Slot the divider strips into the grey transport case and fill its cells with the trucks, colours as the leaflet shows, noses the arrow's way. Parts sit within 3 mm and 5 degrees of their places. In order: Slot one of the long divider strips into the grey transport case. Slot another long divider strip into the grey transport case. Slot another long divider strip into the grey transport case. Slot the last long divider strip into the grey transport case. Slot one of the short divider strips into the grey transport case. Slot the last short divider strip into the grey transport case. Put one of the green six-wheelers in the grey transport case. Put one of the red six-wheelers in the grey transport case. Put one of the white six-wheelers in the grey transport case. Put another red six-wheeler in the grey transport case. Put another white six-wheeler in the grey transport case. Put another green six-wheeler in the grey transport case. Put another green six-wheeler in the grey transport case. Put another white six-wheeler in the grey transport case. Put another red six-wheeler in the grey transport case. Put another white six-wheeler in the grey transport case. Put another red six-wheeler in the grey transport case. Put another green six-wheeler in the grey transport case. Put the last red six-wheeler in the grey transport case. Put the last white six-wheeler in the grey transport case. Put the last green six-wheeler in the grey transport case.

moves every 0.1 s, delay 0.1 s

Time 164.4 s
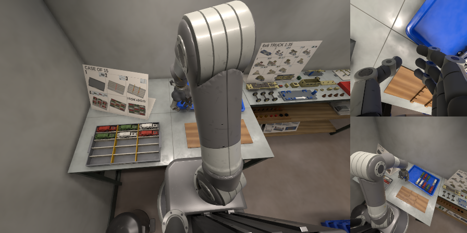C557 R514666383505600502587495549029t500473676i530525679m500525678r470525678e514531308 E495557

R535500550501515500500
R534500550500515501500
R534501551500516501500
R535501551501516500500
R534500550501515500500
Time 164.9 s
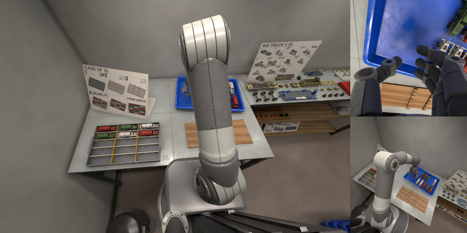C557 R533667411505600500598495520029t500473676i530525679m500525678r470525678e516544329 E495557

R534500550501515501500
R534501550501514501500
R532503547501511500500
R529504542501507500500
R522507531
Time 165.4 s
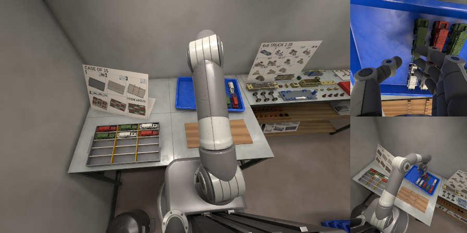C557 R551668437504600499600496498029t500473676i530525679m500525678r470525678e525564349 E495557

R514510519502501500500
R505507509
R501502503501500500500
hold
hold
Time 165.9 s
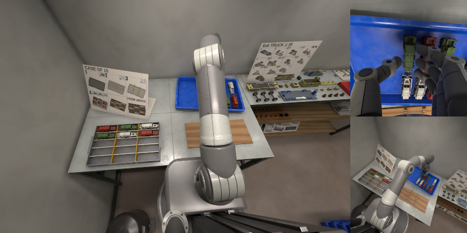C557 R555671443503600500600497496029t500473676i530525679m500525678r470525678e528570353 E495557

R498507499
R498515499
R499518499
R500515500
R500508500
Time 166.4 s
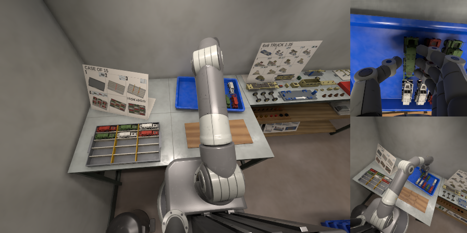C557 R554677442503600500600497496029t500473676i530525679m500525678r470525678e528573354 E495557

hold
hold
Rt500504500i500495499m500497500r500496500
Ri500494499m500496500r500495500
Rt500505500r500495500
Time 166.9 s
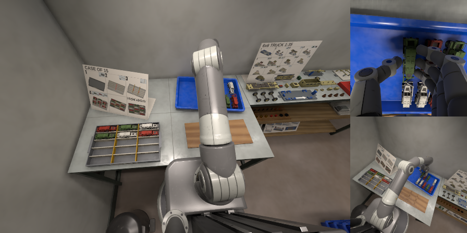C557 R554678442503600500600497496025t500475676i530522678m500523678r470523678e528573354 E495557

Rt500499500i500499500m500496500r500500499
Ri500501500m500496500
Rt500505498i500497499m500499499r500497499
Rt500514496i500493498m500496499r500492499
Rt500520492i500490496m500493497r500489497
R500499499t500520493i500490497m500491497r500489497
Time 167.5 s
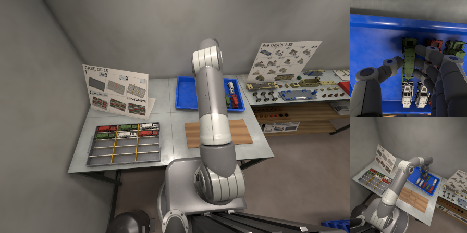C557 R554678443503600500600497497022t500476676i530521678m500521678r470521678e528573354 E495557

R500490500i500489497
R500480500m500491497
R500472500i500489496
R498470497
R489473487
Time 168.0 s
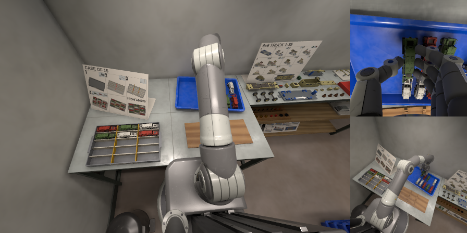C557 R554667442503600500600497497021t500477675i530521678m500521678r470521678e527568351 E495557

R479478474500498499500
R469486462500491499500
R462494455499485499500
R460499452499481499500
R459500452499478499500
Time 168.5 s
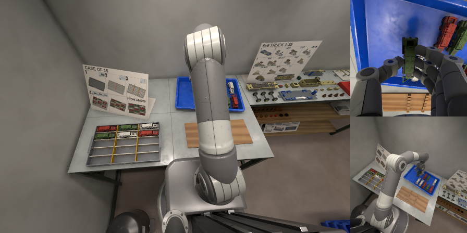C557 R537661421505600502598495517021t500477675i530521678m500521678r470521678e518547333 E495557

R459500451499477499500
R460500452500477499500t500518493r500488496
R460500452500477499500
R459500451499477499500
R459501451499478499500
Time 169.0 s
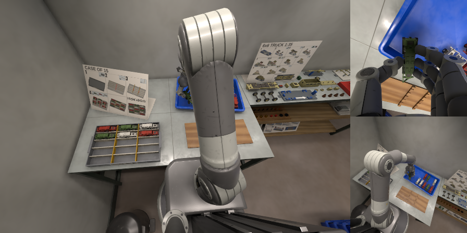C557 R514661394506600505581493558021t500477675i530521678m500521678r470521678e514533312 E495557

R460501452500478499500
R460501452500477500500
R461501452499478500500
R460502452500478499500
R460503452500477499500
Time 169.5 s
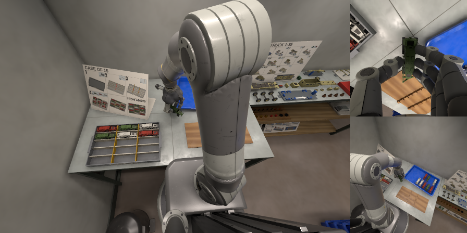C557 R492662367505600508549491587021t500477675i530521678m500521678r470521678e515525295 E495557

R460503452500477500500
R461503452500478500500
R461503452500478500500
R460503452500478500500
R462503456500481501500
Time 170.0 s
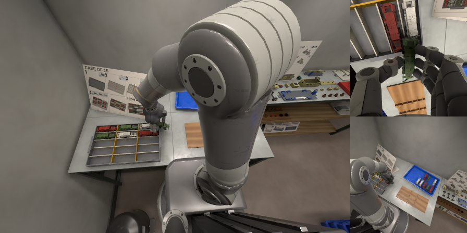C557 R469664340502599511507489599021t500477675i530521678m500521678r470521678e515523285 E495557

R467503460500486501500
R476504470499492500500
R484504480499497500500
R492503491
hold
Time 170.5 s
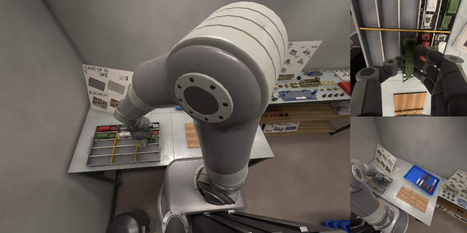C557 R457666326500599511493489599021t500477675i530521678m500521678r470521678e512523282 E495557

R500499500
hold
R500501500
R500507501
R500513502501500500500t500517494i500490497r500487495
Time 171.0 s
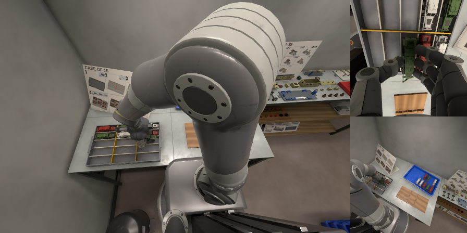C557 R457667326500599511493489599021t500477675i530521678m500521678r470521678e511523283 E495557

R501519501
R501522500
R500519500
R500513500
R500506499
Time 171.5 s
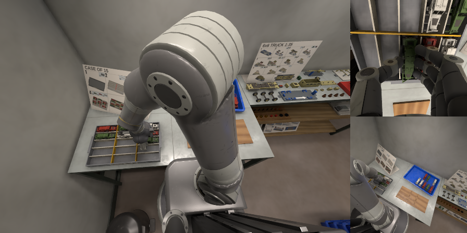C557 R457677326500599511493489599021t500477676i530521678m500521678r470521678e504527287 E495557

hold
hold
Rt500513496i500492498m500493498r500491497
Rt500505499i500497499m500498499r500497499
Rt500499500i500501500m500501500r500501500
Rt500498500i500502500m500502500r500502500
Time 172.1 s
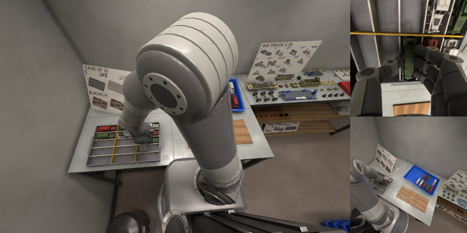C557 R457677326500599512493488599022t500476676i530521678m500522678r470521678e503527287 E495557

Rt500498500i500503500m500503500r500502500
Rm500502500
hold
hold
R500499500
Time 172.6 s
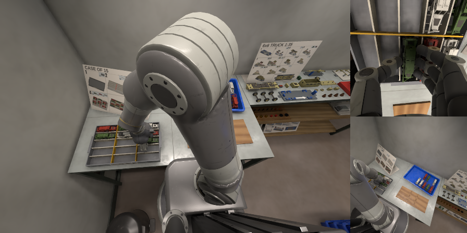C557 R457677326500599512493488599027t500474676i530524678m500524678r470524678e503527287 E495557

R500491500
R502481501
R509477507r500501500
R518478515500499500500
R530485525499493500500t500499500
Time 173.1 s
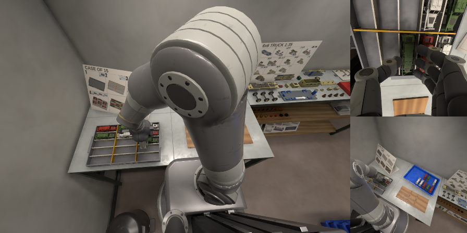C557 R460669328499599512493488599027t500474676i530525678m500524678r470524678e512523284 E495557

R541492533499487500500
R544497536499483500500
R543498535499480499500
R542498534499479499500
R542498534499479499500
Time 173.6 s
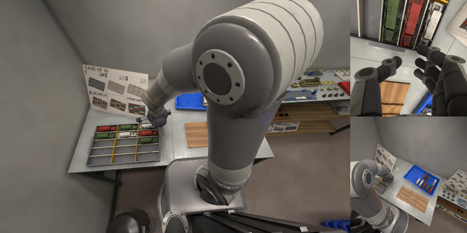C557 R482666346496600509464490593028t500473676i530525678m500524678r470525678e522522287 E495557

R543499535500479499500
R544499535500478499500
R544499536499478499500
R545500537499478498500e505507523
R546501537500477498500
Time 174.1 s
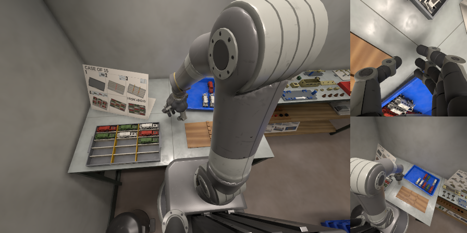C557 R506665366494600505430492571028t500473676i530525678m500524678r470525678e526524298 E495557

R546501537500476499500
R546501537500477499500
R546501538500477498500
R545502537500477498500
R546503537500477498500
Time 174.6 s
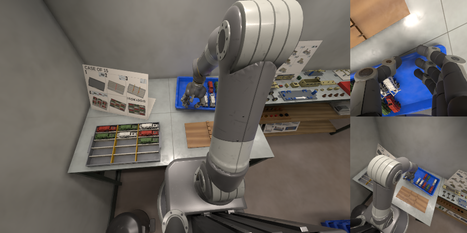C557 R532665387495600502406495534028t500473676i530525678m500524678r470525678e535531314 E495557

R544504535500480498500
R539505532500485499500
R530507525501491499500
R520509516501496499500
R510508508
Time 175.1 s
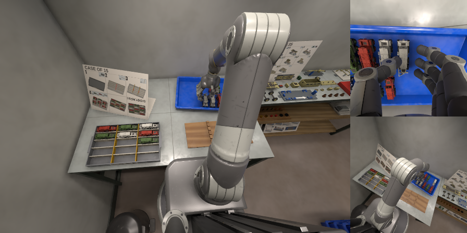C557 R552669403496600500400496506028t500473676i530525678m500524678r470525678e543540327 E495557

R503504503501500500500
hold
hold
hold
R499508500
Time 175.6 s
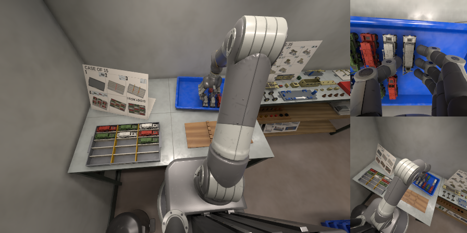C557 R554670405496600500400496505028t500473676i530525678m500524678r470525678e544540328 E495557

R499516500
R499518500
R500515500
R500508499
R500502500
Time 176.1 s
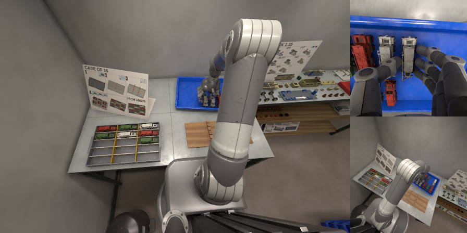C557 R554678405496600500400496506028t500473676i530525678m500524678r470525678e545544331 E495557

hold
hold
R500500500t500505500i500495500m500496500r500496500
Rt500506500i500494500m500495500r500495500
Rr500495500
Rt500502499i500499499m500499500r500499500
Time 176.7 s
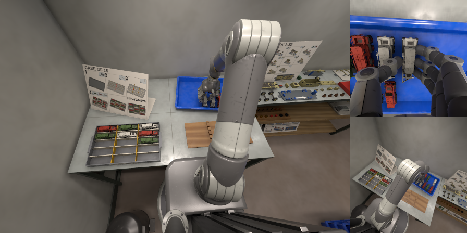C557 R554678405496600500400496505024t500475677i530521679m500522678r470522679e545544331 E495557

Rt500509497i500496498m500497499r500497499
Rt500516493i500492497m500493497r500493497
R500499500t500521491i500489496m500490496r500490496
R500490500t500519492
R500480500t500519493i500488497m500490497r500489497
R500474500
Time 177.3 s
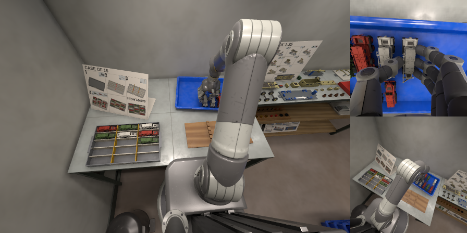C557 R554675405496600500400496505021t500477675i530521678m500522678r470522678e544542329 E495557

R498472499
R489474492
R478478484
R465486475500504500500
R455494469500508500500e478484476
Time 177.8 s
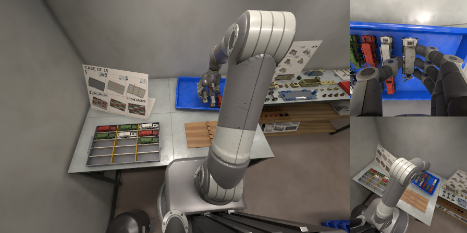C557 R547661400496600501400496506021t500477676i530521679m500521678r470522678e540533318 E495557

R451499467499511500500
R449500467499514501500
R451501467500515502500
R451500467500516502500
R449500468500516501500
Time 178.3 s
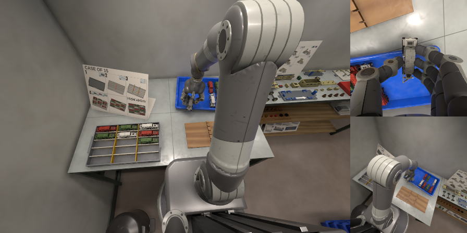C557 R519661381495600502405495531021t500477675i530521679m500521678r470522678e530527305 E495557

R448501469500515501500
R449501470500515502500
R449500471500515502500
R447500471500515501500
R447501472501516501500
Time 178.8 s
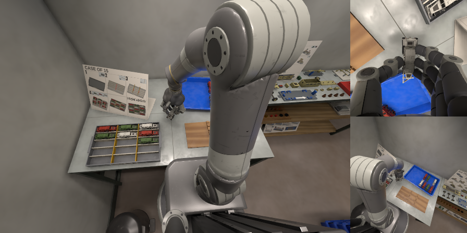C557 R490662365494600505418493557021t500477675i530521679m500521678r470522678e522524296 E495557

R447502473501516502500
R447501474500515502500
R446501474500515501500
R446501475501516501500
R446501476501516501500
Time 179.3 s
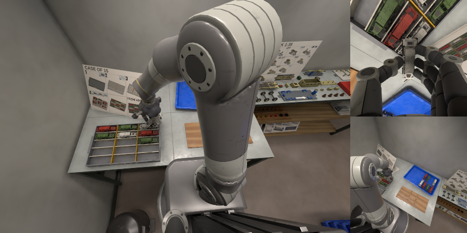C557 R461663350495600507439491579021t500477675i530521679m500521678r470522678e511525292 E495557

R445502476501515502500
R444502477501515502500
R445501477501516501500e467511492
R445501477501516501500
R444502477502515501500
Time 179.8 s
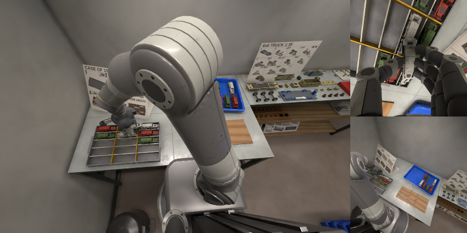C557 R430663337497599511465489593021t500477675i530521679m500521678r470522678e494531289 E495557

R445502478502515501500
R446502478501514501500
R449502479501511501500
R455502482501508501500
R466502487500504501500
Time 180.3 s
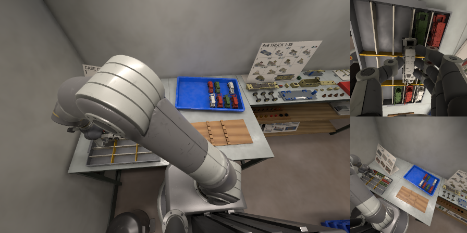C557 R400665325500599514490486599021t500477675i530521679m500521678r470522678e475542284 E495557

R478502491500501501500
R490502496t500518493i500488495r500489496
R498500499
hold
hold
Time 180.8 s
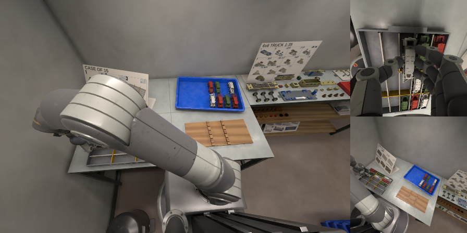C557 R392666321499599514492486599021t500477675i530521678m500521678r470521678e472545283 E495557

hold
hold
R500507500499501500500
R500514499
R500521499499501500500
